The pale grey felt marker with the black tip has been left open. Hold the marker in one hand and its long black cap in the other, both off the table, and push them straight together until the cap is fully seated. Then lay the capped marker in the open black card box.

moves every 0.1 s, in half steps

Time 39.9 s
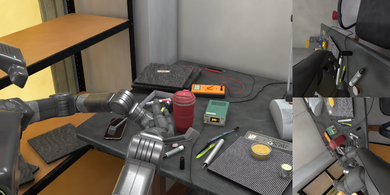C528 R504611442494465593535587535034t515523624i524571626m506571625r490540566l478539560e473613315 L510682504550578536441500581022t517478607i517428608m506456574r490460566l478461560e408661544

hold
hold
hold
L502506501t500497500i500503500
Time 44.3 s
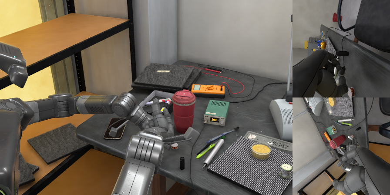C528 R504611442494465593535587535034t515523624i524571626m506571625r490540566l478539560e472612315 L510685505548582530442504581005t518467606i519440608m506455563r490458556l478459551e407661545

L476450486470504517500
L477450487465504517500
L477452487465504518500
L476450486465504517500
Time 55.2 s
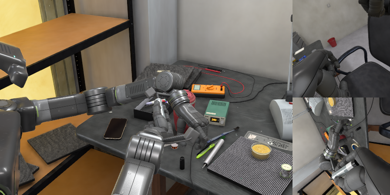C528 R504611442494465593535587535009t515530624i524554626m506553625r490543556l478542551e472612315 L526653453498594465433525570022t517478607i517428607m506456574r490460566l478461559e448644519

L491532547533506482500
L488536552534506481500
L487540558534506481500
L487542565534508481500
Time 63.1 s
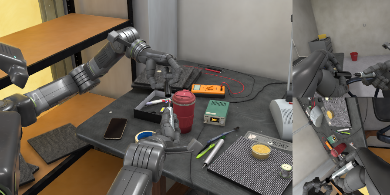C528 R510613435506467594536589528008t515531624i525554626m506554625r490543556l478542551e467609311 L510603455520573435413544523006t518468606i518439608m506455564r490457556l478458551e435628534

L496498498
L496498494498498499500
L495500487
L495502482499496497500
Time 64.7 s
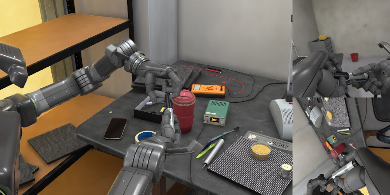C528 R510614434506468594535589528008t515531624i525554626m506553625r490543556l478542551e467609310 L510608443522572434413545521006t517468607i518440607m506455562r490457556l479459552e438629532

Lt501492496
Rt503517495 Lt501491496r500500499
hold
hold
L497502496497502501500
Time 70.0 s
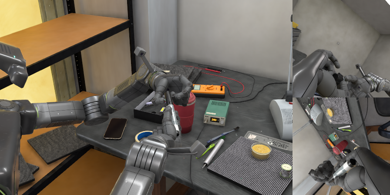C528 R511610433508463593532589533008t514532624i525555627m506554625r490543556l478542551e467611310 L511604439479514403411538525021t517478606i517428607m506456574r490459567l479461559e444655520

R500492500504500502500 L501510480468514511500
R500492500 L501510480470514512500
R498494499501500503500 L499506484473512509500
R498494499501500503500 L497504488479510507500
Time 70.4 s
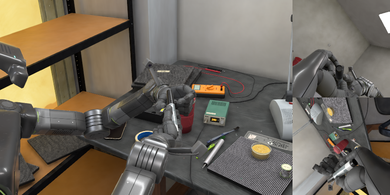C528 R511609433508462592530589534008t513532624i525555627m506554625r490543556l478542551e467611310 L511605435470492405411537526021t517478606i517428607m506456574r490459567l479461559e446665512

L497502492487506505500
R497496501 L497500496494502504500
hold
hold
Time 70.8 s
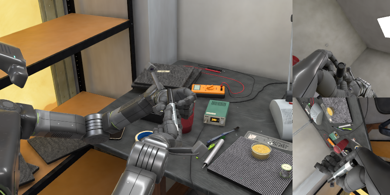C528 R511609433508461592530589535008t513532624i525555627m506554625r490543556l478542551e467611310 L511606434468487406410535526021t517478606i517428607m506456574r490459567l479461559e446668509

hold
L496498503490498497500t500495500i500505500e496514494
L496498505482494496500
L496500505478492494500t501496500i501505500
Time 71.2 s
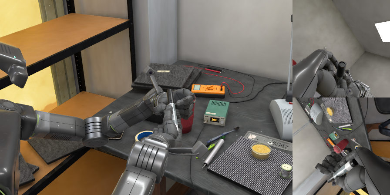C528 R511609433508461592530589535008t513532624i525555627m506554625r490543556l478542551e467612310 L511606435470481406410539520015t517474606i517432607m506456574r490459567l479461559e445670508

Rt502511497m499494496 L496498503480494495500i501505500
L497498501486496498500t500499500
Lt500498500i500504501
L496498503t500497500i500504501
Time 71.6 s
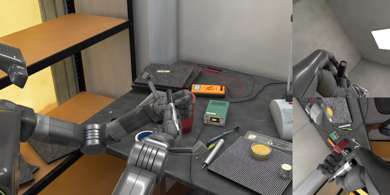C528 R511609433508461592530589535007t513532624i525555627m505554625r490543556l478542551e467612310 L511606435473474408410542515010t517472607i518437608m506456574r490459567l479461559e443676504

Lt500496500i500505500
Lt500496500i500506500
Lt500496500i500501500
Lt500499499i500502498
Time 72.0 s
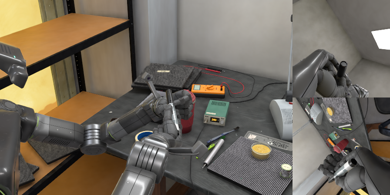C528 R511609433508461592530589535007t513532624i525555627m505554625r490543556l478542551e467612310 L511606435472474408410542515006t517469607i518440609m506456574r490459567l479461559e443676504

Rt501506499i499496499m500497499 Lt501496497i501506496m500500498r500500497l500500498
Rt499500500i500499500m500500501 Lt501493496i502510495m500500497
Rt500499500i500501500m500501500 Lt501492496i502510495m500500497r500500497l501500497
Rt500499499i500502499m500501499 Lt501492497i502511495m500500497r500500497
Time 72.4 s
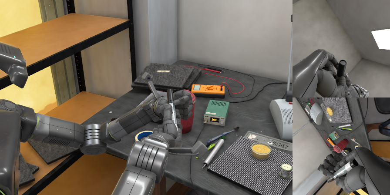C528 R511609433508461592530589535011t513530624i525556627m505555625r490543556l478542551e467612310 L511606435472474408410542515004t518467606i518441608m506456571r490459563l479461557e443676504

Rt501498500i499502500m500502499 Lm500500497r500500497l501499498
Rt501497500i499503500m500503500 Li502511494m500500497r500500497l500500498
Rt501492500i499511499m500512500r500498504l500499503 Lm500500497r500500497l500500498
Rt501487500i500517499m500518500
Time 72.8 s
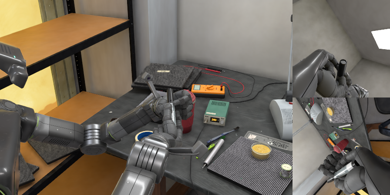C528 R511609433508461592530589535024t514525624i524564626m505564625r490542558l478541552e467612310 L511606435472474408410542515004t518467606i518441609m507456567r490460560l479460554e443676504

Ri500514499m501514500r500498507l501498506 Lm500500497r500499497l500499498
Rt501495501l500499504
Rt501501501r500500504l500500503 Lm500500497l500499498
Rr500500502l500500502 Lm500499498r499499498
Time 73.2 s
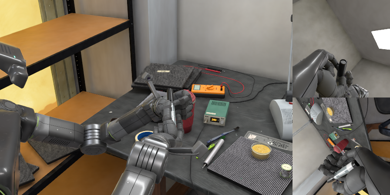C528 R511609433508461592530589535041t515519625i524575625m506574625r490541564l478540558e467612310 L511606435472474408410542515004t518467606i518441609m507456563r490459557l479459551e443676504

Rr500500502l501499502
Rl500500501
Rr500500501l500500501
hold
L497496505
L497492512
L495484524
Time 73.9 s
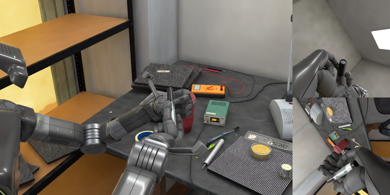C528 R511609433508461592530589535041t515519625i524575625m506574625r490540566l478539559e467612310 L511605436472474408410542515005t518467606i518441609m507455563r490458556l478459551e443676505

L493478541
L493472556
L493468565
L493466570501500498500
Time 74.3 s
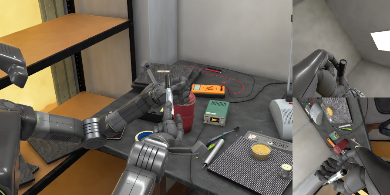C528 R511609433508461592530589535041t515519625i524575625m506574625r490540566l478539559e467612310 L510600448472474408410542515005t518467606i518441609m507455563r490458556l478459551e442673510

L491466569
L483476567504500497500e488478539
L470492563510500494500
L451510556514502489500
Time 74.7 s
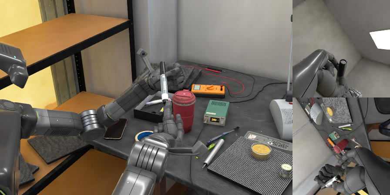C528 R511609433508461592530589535041t515519625i524575625m506574625r490540566l478539559e467612310 L506597461472479406412544517005t518467606i518441609m507455563r490458556l478459551e440669517

L434530550521502484500
L421544549527502480500
L415552548531500477500
L415552548531500477500
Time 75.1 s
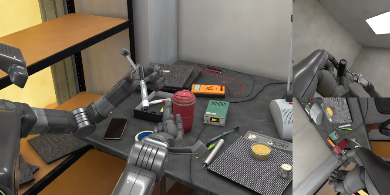C528 R511609433508461592530589535041t515519625i524575625m506574625r490540566l478539559e467612310 L490607471470501404418551526005t518467606i518441609m507455563r490458556l478459551e429671527

L418552550531500477500e433504548
L424550552532498475500
L429546555534498474500t499493496i502511493r500499500l500499500
L437542558534496476500
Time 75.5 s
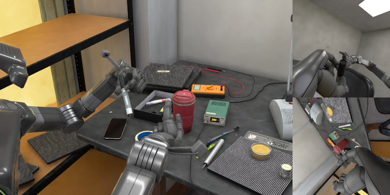C528 R511609433508461592530589535041t515519625i524575625m506574625r490540566l478539559e468612310 L476618482475527407427557537004t518467606i518441609m507455563r490458556l478458551e415672536

L445538560534496476500
L455536561532494475500
L464530560531494477500
L473528565533492478500
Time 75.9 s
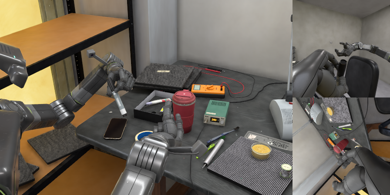C528 R511609433508461592530589535041t515519625i524575625m506574625r490540566l478539559e468612310 L468626495485550415434559546004t518467606i518441609m507455563r490457556l478458551e404670541

L483522567532492480500
L493520570532490480500
L499518571532488480500e477468520
L506516570533488482500
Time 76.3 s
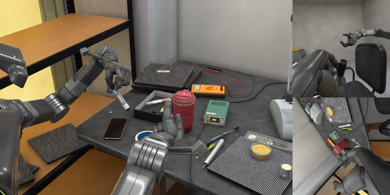C528 R511609433508462592530589535041t515519625i524575625m506574625r490540566l478539559e468612310 L467631510500569427438557554004t518467606i518441609m507455563r490457556l478458551e399665545

L513516570533486482500
L521516572533484482500
L525516572532484484500
L528514571534484485500
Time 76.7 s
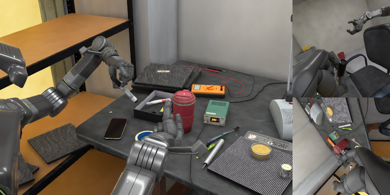C528 R511609433508462592530589535041t515519625i524575625m506574625r490540566l478539559e468612310 L472636526515582445438551560004t518467606i518441608m507455563r490457556l478458551e398659548

L532516571536484486500
L533520569535482488500
L534522567535482488500
L534526567534482490500
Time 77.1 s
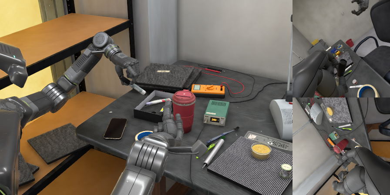C528 R511609433508462592530589535041t515519625i524575625m506574625r490540566l478539559e468612310 L480641541528591469435542564004t518467606i518441608m507455563r490457556l478458551e399655549

L534528563534482490500
L533530560535482492500
L533534560537482493500
L530538557537482493500
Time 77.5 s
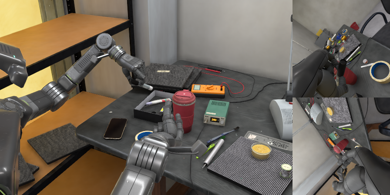C528 R511609433508462592530589535041t515519625i524575625m506574625r490540566l478539559e468612310 L487648555535594495429530564004t518467606i518441608m507455563r490457556l478458551e399653549

L529542556537482493500
L526546552536482495500
L526550552536482495500
L524552552537484498500
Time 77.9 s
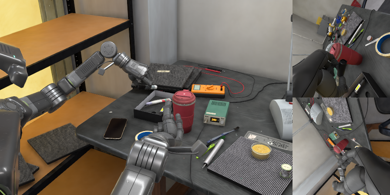C528 R511609433508462592530589535041t515519625i524575625m506574625r490540566l478539559e468612310 L493658568537590523422517560004t518467606i518441608m507455563r490457556l478458551e397655549

L522554551537484498500
L520554547537484498500
L517552544534486499500
L514542536528490498500
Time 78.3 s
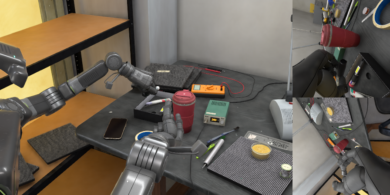C528 R511609433508462592530589535041t515519625i524575625m506574625r490540566l478539559e468612310 L497669579534582547416503554004t518467606i518441608m507455563r490457556l478458551e395658549

L511530523521492499500t499493497i503512493
L506516512513494500500
L501506503
hold
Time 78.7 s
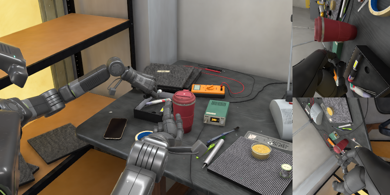C528 R511609433508462592530589535041t515519625i524575625m506574625r490540566l478539559e468612310 L499673582532577555414499552004t516467606i522441609m507455563r490457556l478458551e395660548

hold
hold
hold
Lt503494498i499511493
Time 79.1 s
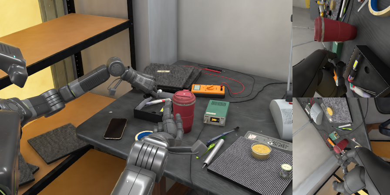C528 R511609433508462592530589535041t515519625i524575625m506574625r490540566l478539559e468612310 L499673582532577554414499552003t516467606i522442609m507455563r490457556l478458551e395660548

R500498496 L500494496t502497499i498508494r500499499
Lt502499500i498506496
R498498495
hold
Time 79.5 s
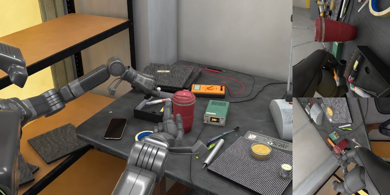C528 R511609433508461592530589535041t515519625i524575625m506574625r490540566l478539559e467612310 L499673581532577554414499552005t518468607i518441608m507455563r490457556l478458551e395660548

hold
R499498497
L498500499
L499508502
L504518506500502500500
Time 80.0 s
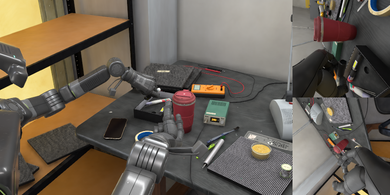C528 R511609433508462592530589535041t515519625i524575625m506574625r490540566l478539559e467612309 L499674582532577554414499552005t518468607i518441608m507455563r490457556l478458551e395660548

L506532510500504500500
L508540511500504500500
L506546512500504500500
L505546509
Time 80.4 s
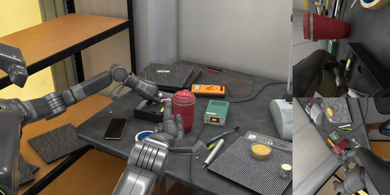C528 R511609433508462592530589535041t515519625i524575625m506574625r490540566l478539559e467612309 L501683585534578553416499554005t518468607i518441608m507455563r490457556l478458551e396663547

L502542505
L500536500
L498532499
L499528497
